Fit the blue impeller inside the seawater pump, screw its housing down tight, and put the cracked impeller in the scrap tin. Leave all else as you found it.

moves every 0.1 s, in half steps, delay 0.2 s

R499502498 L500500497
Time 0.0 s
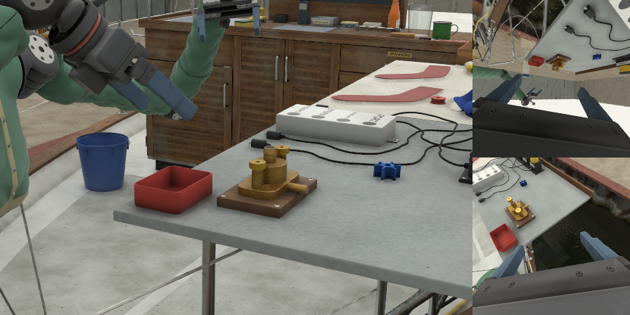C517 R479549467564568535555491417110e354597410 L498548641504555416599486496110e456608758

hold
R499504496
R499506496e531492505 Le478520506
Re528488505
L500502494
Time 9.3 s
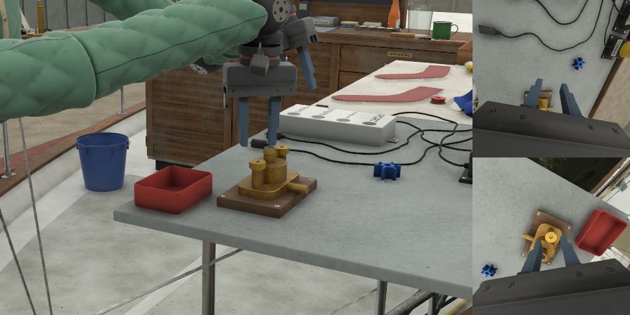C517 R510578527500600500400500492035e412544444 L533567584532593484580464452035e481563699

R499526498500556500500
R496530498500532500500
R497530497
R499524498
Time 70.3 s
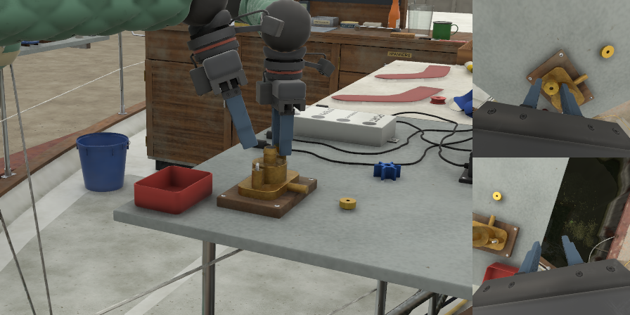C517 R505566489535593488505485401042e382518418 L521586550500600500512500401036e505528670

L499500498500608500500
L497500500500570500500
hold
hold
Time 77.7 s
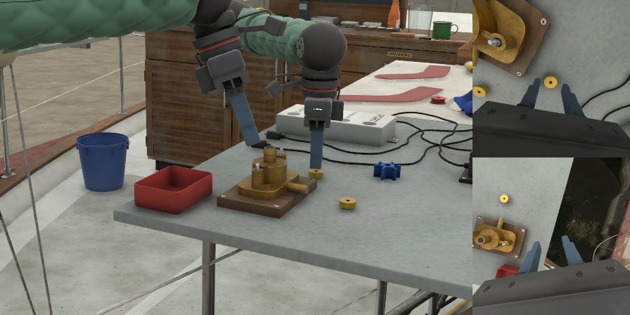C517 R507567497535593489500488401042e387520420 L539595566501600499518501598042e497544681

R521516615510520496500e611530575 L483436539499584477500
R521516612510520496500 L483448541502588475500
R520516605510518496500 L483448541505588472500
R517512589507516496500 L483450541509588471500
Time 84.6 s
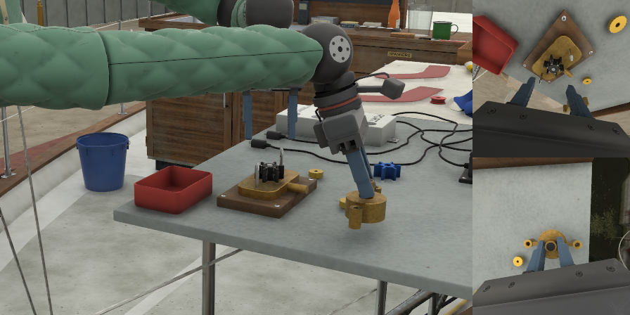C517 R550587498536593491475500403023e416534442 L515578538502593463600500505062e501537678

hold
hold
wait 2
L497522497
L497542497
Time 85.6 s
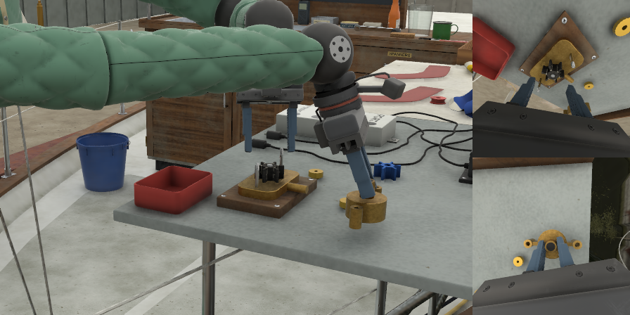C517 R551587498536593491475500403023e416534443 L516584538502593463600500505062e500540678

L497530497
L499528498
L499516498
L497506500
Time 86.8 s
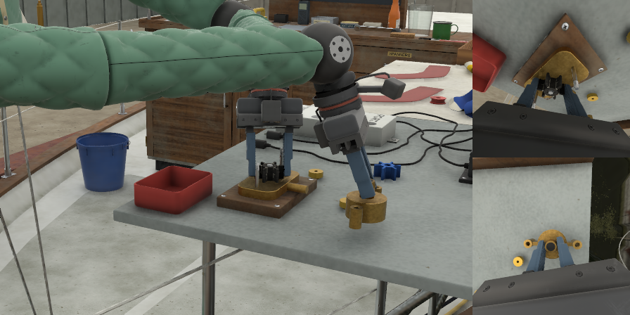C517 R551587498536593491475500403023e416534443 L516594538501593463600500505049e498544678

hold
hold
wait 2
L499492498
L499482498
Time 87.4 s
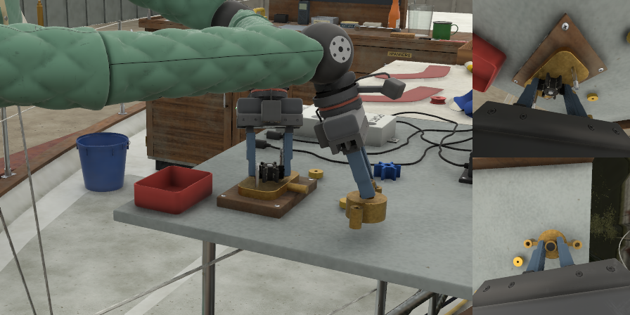C517 R551587498536593491475500403023e416534443 L516594538501593463600500505049e498544678

L499472498
L497462500
L497448500
L494436500
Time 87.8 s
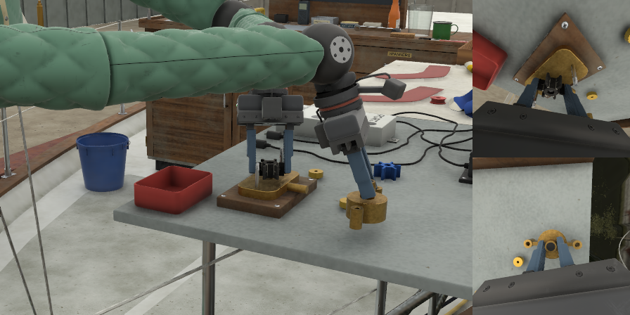C517 R551587498536593491475500403023e416534443 L516592538501593463600501505049e498543678

L480424496502492499500
L464422492503482500500
L431444486504466502500
L402472482504450502500
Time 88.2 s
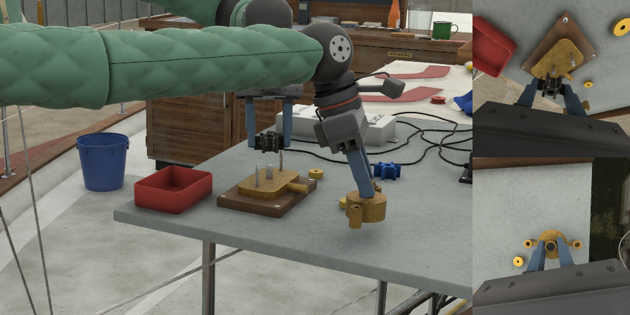C517 R550587498536593491475500403023e416534442 L514579538503593463600500507049e500538678

L384498480503440500500
L388510482503440500500
L393528482500440500500
L410542486496442498500e477554486
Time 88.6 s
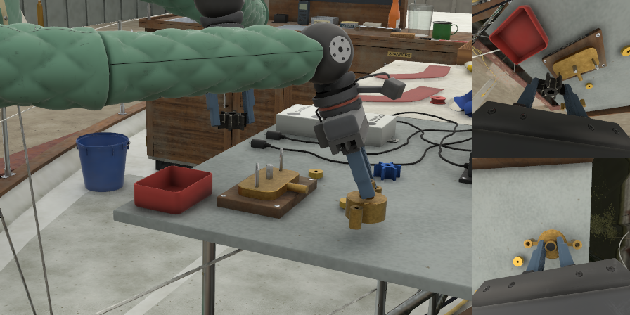C517 R551587498536593491475500403023e416534443 L497571535514594467592500538049e501539671

L441548491496454498500
L463544495499470498500
L483526496499484498500
hold
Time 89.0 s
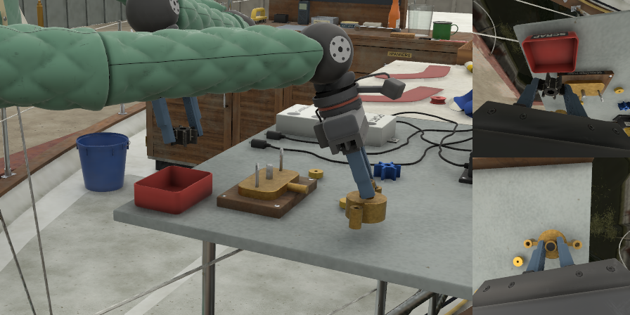C517 R551587498536593491475500403023e417534443 L479578532526593474570500571049e497550660

hold
hold
hold
L497524500
L497548500
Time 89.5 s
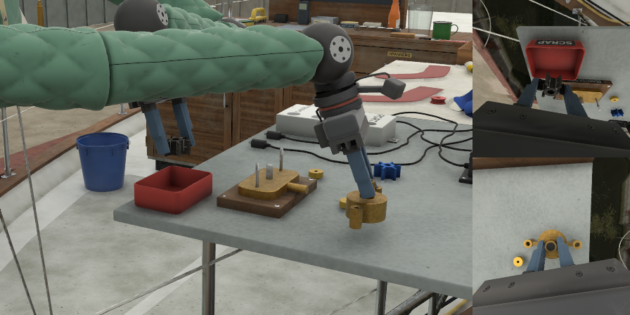C517 R551587498536593491475500403023e417534443 L477581532528593475565501576049e496553659

L497568500
L497574500
L499564498
L497546500
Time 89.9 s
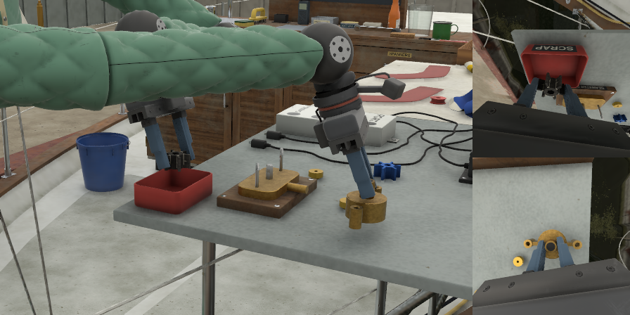C517 R551587498536593491475500403023e417534443 L477589532528593475565500576049e494557660

L499532498
L499524498
L499512498
hold
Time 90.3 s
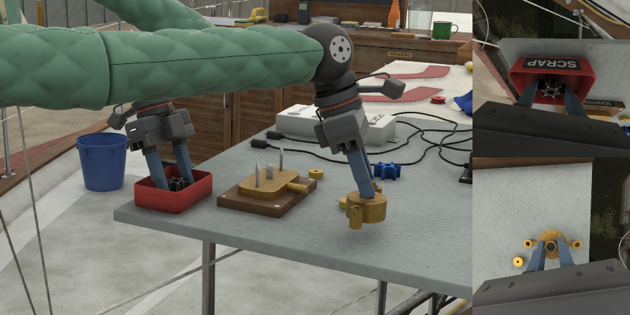C517 R551587498536593491475500403023e417534443 L477600532528593475565501576049e491561662

hold
L496502498500500500510
L496502498500500500509
hold
hold
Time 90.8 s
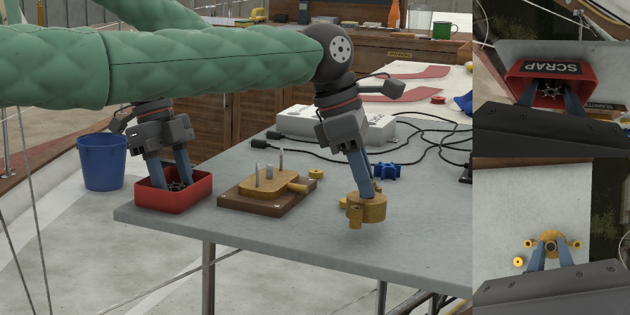C517 R551587498536593491475500403023e417534443 L477602532528593475565501576049e490562663

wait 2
L499476498
L499446498
L499416498e524456521
L502398499501500502508
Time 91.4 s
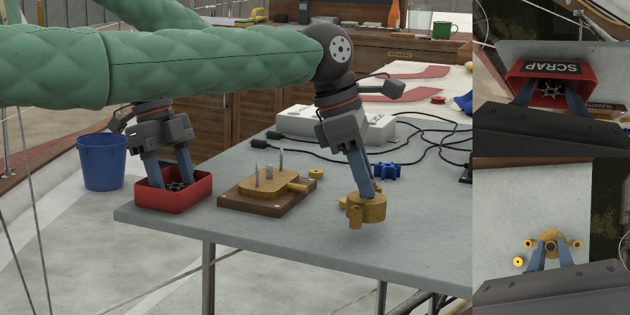C517 R551587498536593491475500403023e417534443 L477600532528593475565501576058e491562662

L521398506
L546412516502498499500
L578436528
L595466536500496500500
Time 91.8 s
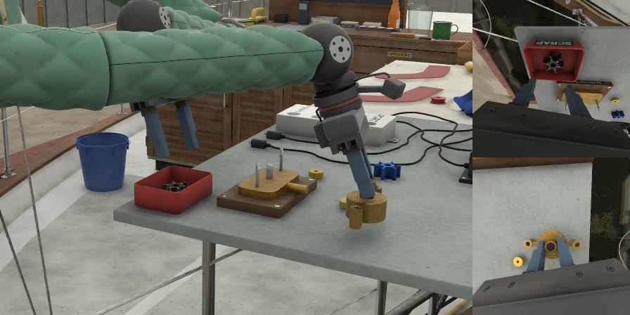C517 R551587498536593491475500403023e417534443 L478581533528593475565501576058e496553660

L609486540500496500500
L608496538499496498500
L609500540
L609500540500496497500
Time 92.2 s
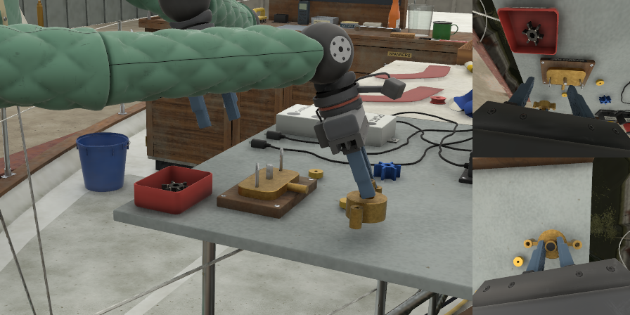C517 R551587498536593491475500403023e417534443 L497571540529593476563500577066e499544669

L609500540e495472579
L607500537499496498500e494474575
L609502540499496498500
L607502539499496498500
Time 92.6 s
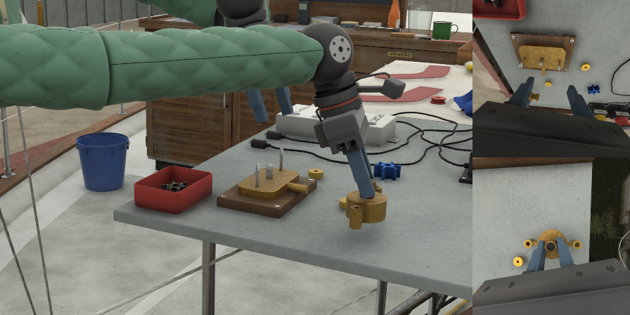C517 R551587498536593491475500403023e416534443 L521571548530592476562500579066e500539680

L609500540500496497500
L608502538500496497500
L608510538500496500500
L601520536500496500500
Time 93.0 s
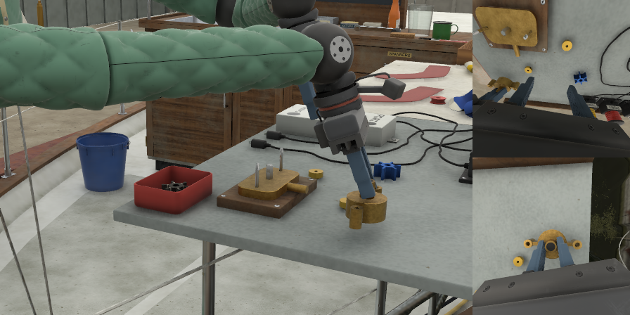C517 R551587498536593491475500403023e416534443 L545571557531592477559500580066e500535686

L591540534500496497500
L572556527500496497500
L547558517
L526544509499498498500
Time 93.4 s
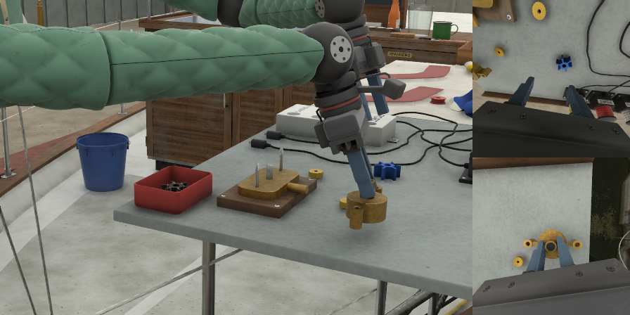C517 R551587498536593491475500403023e416534442 L567576565532592478557500582066e500534688

L510524502
hold
hold
hold
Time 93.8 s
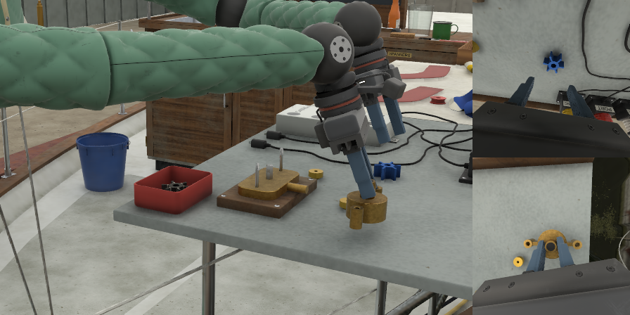C517 R551587498536593491475500403023e416534442 L575585568533592478556500583066e499537688

hold
hold
hold
L497526500
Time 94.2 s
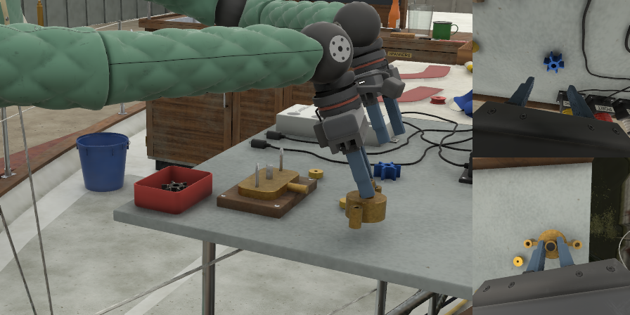C517 R550587498536593491475500403023e416534442 L575585568533592478556500583066e499537688

L494548500502498499500
L494556500
L496548498
L494542500
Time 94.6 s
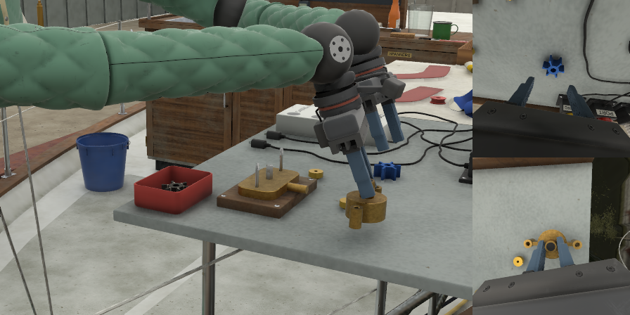C517 R551587498536593491475500403023e416534442 L574590568533592478555500583066e498540688

L494536500
L497530500
L497526497
L497518497
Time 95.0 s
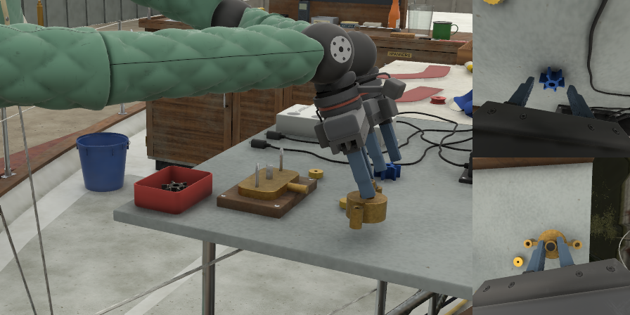C517 R551587498536593491475500403023e416534442 L574599568534592478555499584066e496543687

hold
hold
L497500500500500500475
hold
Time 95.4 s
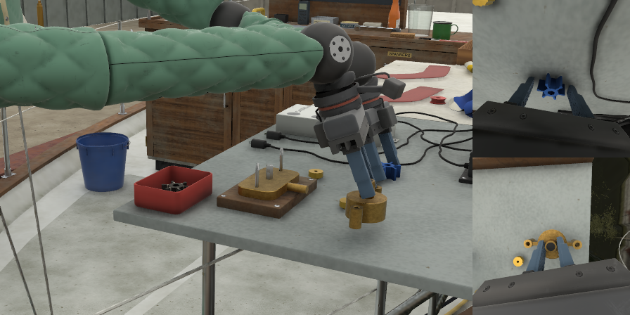C517 R551587498536593491475500403023e416534442 L574603568534592478555499583066e496545687

hold
hold
hold
hold
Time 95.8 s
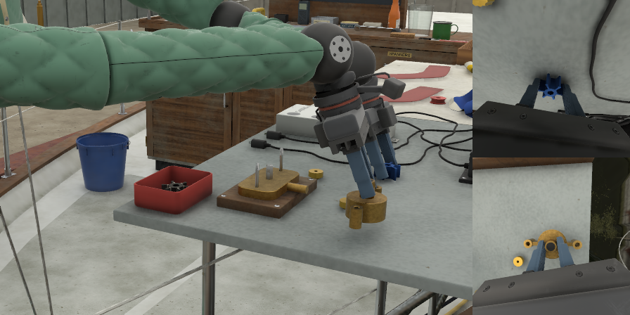C517 R551587498536593491475500403023e416534442 L574603568534592478555499583042e496545687

L497474497
L497444497e504474526
L495414497e509460529
L486400493501504502500
L460404479503518503500
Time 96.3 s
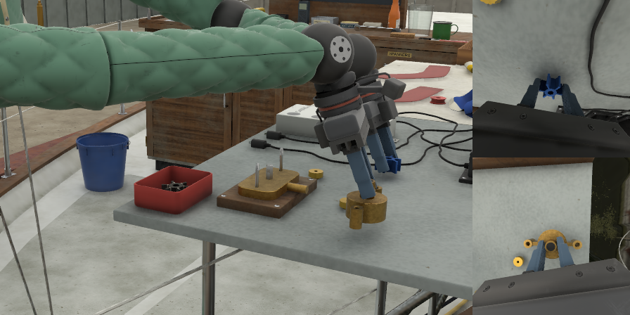C517 R551587498536593491475500403023e416534442 L574597568534592478555500584041e497542687

L432420462503532503500
L407452452504542505500
L396474445504546505500
L389492440503550503500
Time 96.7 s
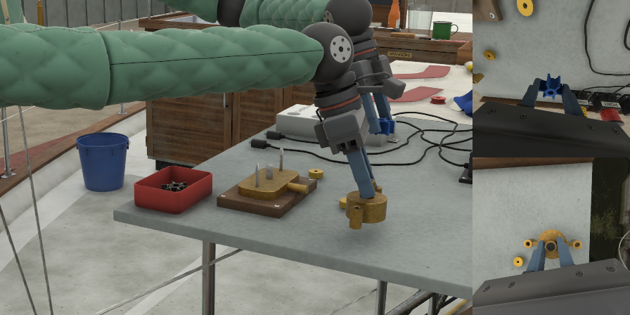C517 R551587498536593491475500403023e416534442 L567578564530592476565499576041e500534688

L389500440501552502500
L389504440498552501500
L390504442498552501500
L392504443496550501500
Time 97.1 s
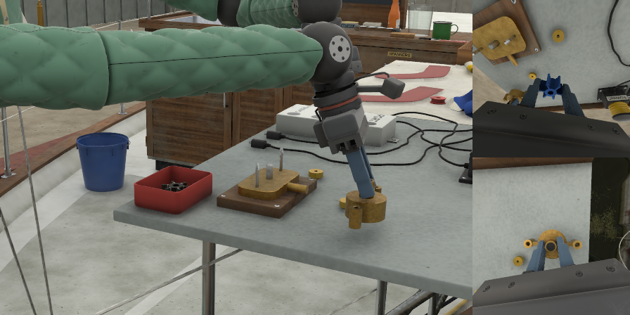C517 R550587498536593491475500403023e416534442 L544575553519593469587499549041e500534686

L397506447494548500500
L422522460496536498500
L448538471497524500500
L475546487
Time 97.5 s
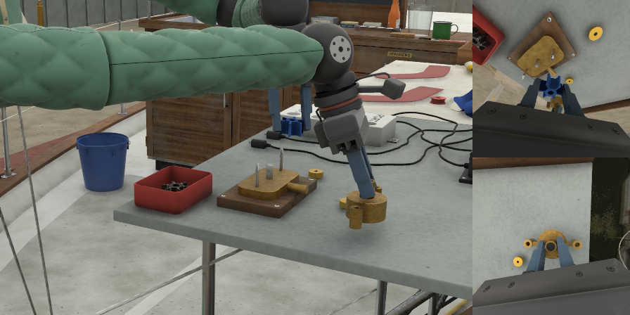C517 R551587498536593491475500403023e416534442 L523575541506592462599500516041e500537681

L492546497
L497530500
hold
L499500498
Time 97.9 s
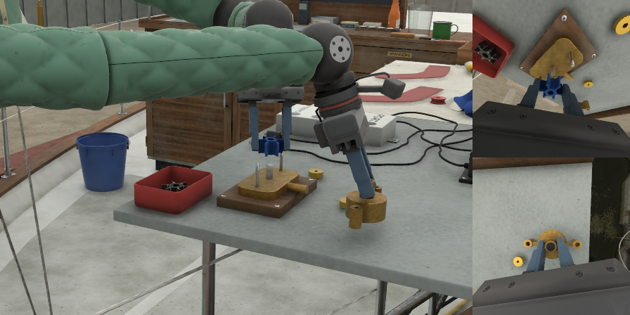C517 R551587498536593491475500403023e417534443 L516584538502592461600500505041e499542679

hold
hold
L496508498499502498500
L497516500
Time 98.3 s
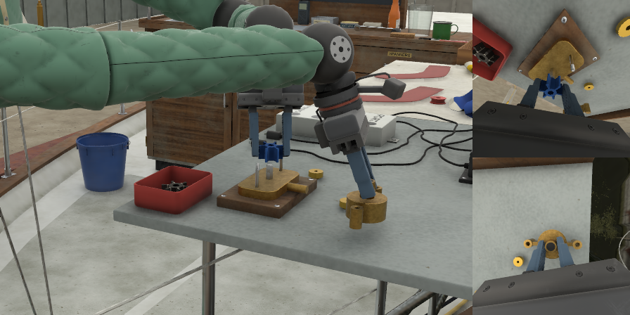C517 R551587498536593491475500403023e416534442 L516585538502592460600500505041e499542679

L497522500
L499520498
L499518498
L497518500
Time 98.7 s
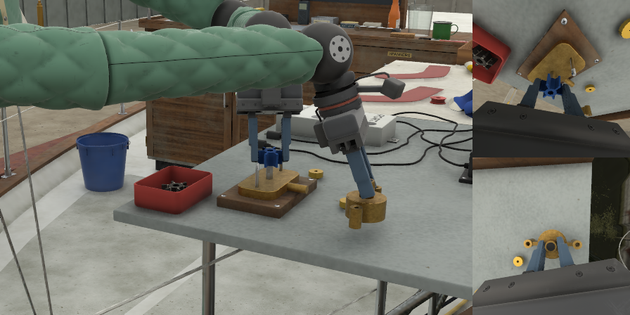C517 R551587498536593491475500403023e416534443 L516588538502592460600499504041e498544680

L499518498
hold
hold
hold
